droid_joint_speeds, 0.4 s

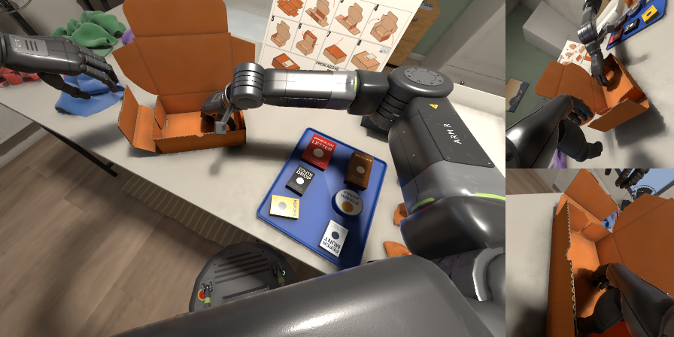R joints 92 30 -91 101 58 -55 25, 548 -20 797, 15 -10 -98, 63 78 1, 68, tips 13 5 124, 20 88 125, 4 87 125, -13 89 122, -27 89 109. L joints 83 56 -54 89 105 -70 -58, 575 247 943, 34 -8 -94, -14 98 -14, 49, tips 15 -16 125, 21 -79 126, 4 -80 126, -12 -79 122, -28 -82 109. Torso joints 182. Base. Camera 142 -15 1245, 46 -14 -88, -22 -97 4

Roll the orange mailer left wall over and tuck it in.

[0.00, 0.00, 0.00, 0.00, 0.00, 0.00, 0.00, 0.31, 0.000, 0.000, 0.000, 0.000, 0.000, 0.000, 0.000, 0.000, 0.000, 0.000, 0.000, 0.000, 0.000, 0.000, 0.000, -0.13, -0.02, 0.07, -0.33, 0.40, -0.09, -0.49, 0.53, 0.000, -0.002, 0.000, 0.000, 0.004, 0.000, 0.000, 0.006, -0.001, 0.000, 0.002, 0.000, 0.000, 0.003, 0.001, 0.000, 0.000, 0.000, 0.000]
